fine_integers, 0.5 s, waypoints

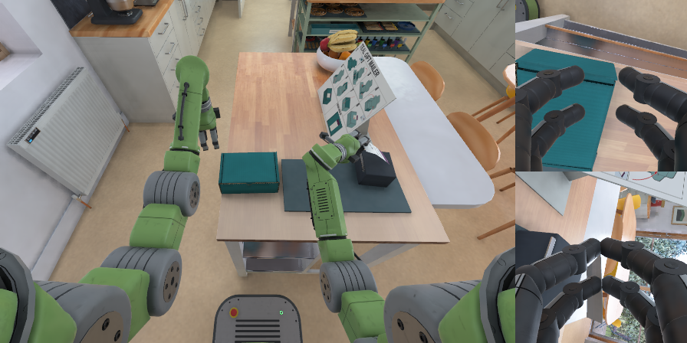R 618 -357 171, 58 -74 -34, 21 -28 94, 0, tips 18 -6 146, 18 6 147, -18 7 147, -18 -7 146. L 624 164 172, 0 0 -100, 98 20 0, 27, tips 19 21 146, 18 -22 147, -18 -22 147, -18 22 147. Base. Head 0 55. Camera 107 0 729, 57 0 -82, 0 -100 0
61772,-35679,17123,18446,6286,4478,0,1847,-632,14634,1842,622,14668,-1842,658,14669,-1842,-665,14646,62404,16376,17186,19906,24268,15,2703,1876,2132,14639,1842,-2171,14677,-1842,-2198,14677,-1842,2167,14666,0,0,0,-6,9591

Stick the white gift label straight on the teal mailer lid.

59675,-25852,17610,17553,10021,7675,0,1847,-332,14534,1842,178,14472,-1842,117,14462,-1842,-152,14460,62364,16387,17200,19907,24269,12,2753,1873,2151,14645,1842,-2225,14675,-1842,-2234,14687,-1842,2203,14675,2,-7,0,19,9582
